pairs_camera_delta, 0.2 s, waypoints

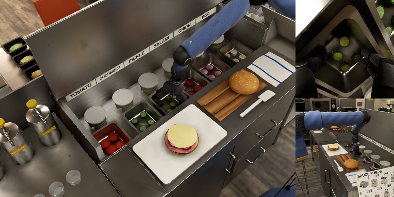R 120 24 1704, -12 61 78, -99 -16 -2, 97, tips 0 -61 176, 15 58 178, -15 58 178. Base. Camera 1369, -7 -64 -77

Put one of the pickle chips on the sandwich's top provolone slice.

position x=+5 y=-5 z=-7 rotation rx=-0.8 ry=+3.7 rz=-3.0 grip=-17 thumb thumb_x=+0 thumb_y=+12 thumb_z=+0 index index_x=+0 index_y=-7 index_z=+0 middle middle_x=+0 middle_y=-8 middle_z=+0 | base forward=+0 left=-1 turn_left=+0.0
